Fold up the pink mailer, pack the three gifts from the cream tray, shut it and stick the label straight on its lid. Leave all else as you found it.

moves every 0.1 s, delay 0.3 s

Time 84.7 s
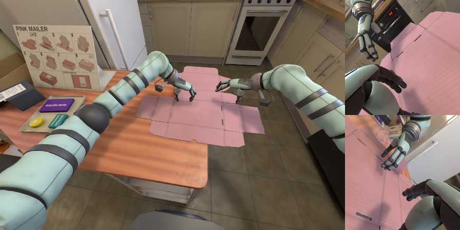C551 R561595357481595526424469557081t513490603i518589604m504589605e611569265 L511604357501600500400501502048t513491605i518431606m504430605e441569305 E509538

R527497512507510513500 L498506499i500499500
R523509514505508510500 Li500499500
R517520516504506507500
R507528517 Li501498500
R496530516501501501500
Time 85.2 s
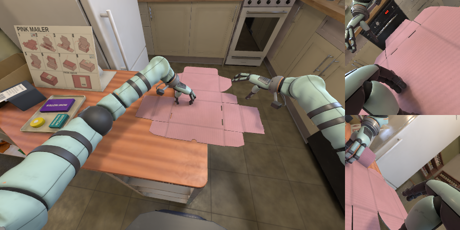C551 R576595365466584542445446564081t513490603i518589604m504589605e610577261 L511607358500600500400500502048t513491604i517431605m503430605e442570305 E509538

R483520515
R474507514
R473495512 Li500497500
R476487509
R482476506 Lt499499500
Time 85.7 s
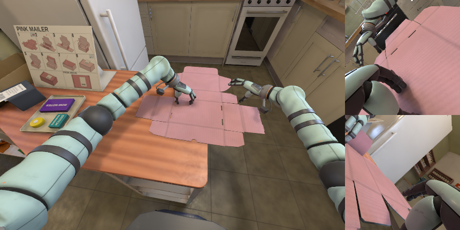C551 R574607373463582544449442564081t513490603i518589604m504589605e601583267 L511607358500600500400500502048t513491604i518431605m504430605e442570305 E509538

R484468503t506503502 Lm500497501
R480467503t509504502 Lt498496500i500495501
R474473504t509505503e500485509 Lt498495500i501494501m500496502
R469482506t510506503
R466490507 Lt498495500i501494501m500496502
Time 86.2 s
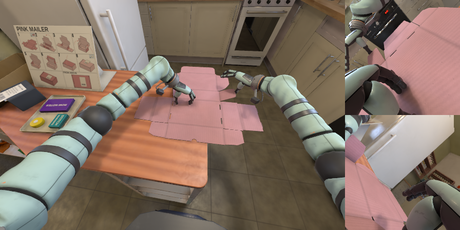C551 R564596377464582544448443564081t507486601i518589604m504589605e599579271 L511607358500600500400500502049t514494604i518433605m504432605e442570305 E509538

R465500506
R467510505 Li500495500m499496501
R472519505t501502500
R479523504t500501500
R488516502t499500500
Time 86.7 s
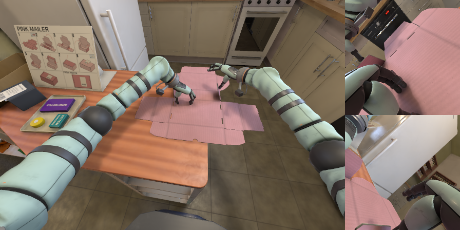C551 R545592380464582544448443564081t516491604i518589604m504589605e593575277 L511607358501600500400501502048t513491605i518430606m504430606e442570305 E509538

Rt498499500 Li500499500m500497501
R500500499 Li500500499
Rt498499499 Li500501500
Li500502500
Rt498498499 Li500503500
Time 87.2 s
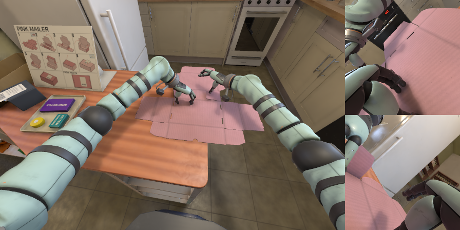C551 R539599381464582545449443564081t515491604i518589604m504589605e588578278 L511607358500600500400500502049t512491604i518427606m503430605e442570305 E509538

Rt498498499 Lt499498500
Rt498498499 Li500503500
hold
Rt498499499 Li500502500m501497501
Rt498500500
Rt499501500 Lt499498500i500502500
Rt500502500 Li499502500
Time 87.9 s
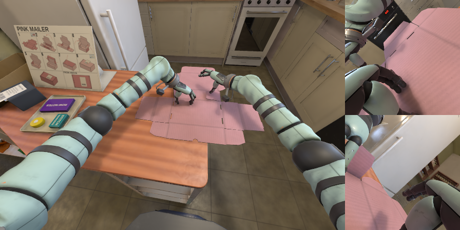C551 R539599381464582544449443564081t513490603i518589604m504589605e588578278 L511607358500600500400500502048t512491604i518429605m503430605e442570305 E509538

Rt500503500
Rt500503501 Li499503500
R497495486500499500500t501503501
R493490466500497500500
R500489458500497500500 Li500502500m500496501
R511491461500497500500t501499500
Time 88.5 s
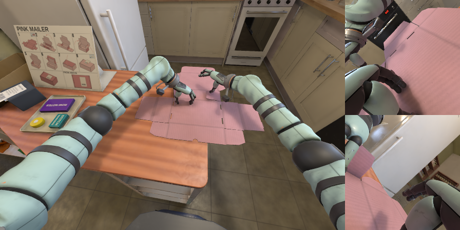C551 R539598379464582544448443564081t512494603i518589604m504589605e590578277 L511607358500600500400500502048t513491604i517430605m504430605e442570305 E509538

R525493469t501499500
R539495476t500496500
R546497480t500495500
R548498481 Lt499499500
R546502478 Lm500496502
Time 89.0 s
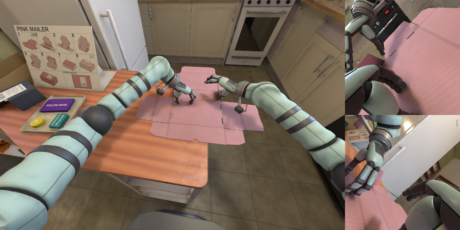C551 R546594362463582544446443561081t513494604i518589604m504589605e605579266 L511607358500600500400500502048t513491604i517430605m503430605e442570305 E509538

R541507473
R534513468
R528518464
R520519459 Lt499498500
R512515455 Li501500501
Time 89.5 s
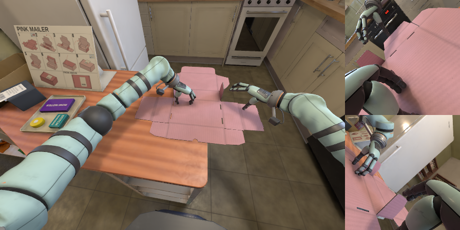C551 R570596349462582543446443561081t513489603i518589604m504589605e618579249 L511607358500600500400500502048t513491604i517431605m503431605e442570305 E509538

R502510452e512497457
R492506451 Li501500500m501495501
R482505457
R473506466 Li501499500m500495501
R468505482 Lm500495501
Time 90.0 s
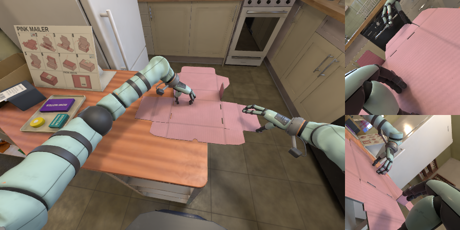C551 R576604322463582544446443561081t513490603i518589604m504589605e626580220 L511607358501600500400501502047t512491604i518431606m504431606e442570305 E509538

R467501499
R469496508
R474490509
R480479506
R486469504 Lt501500500i500499499
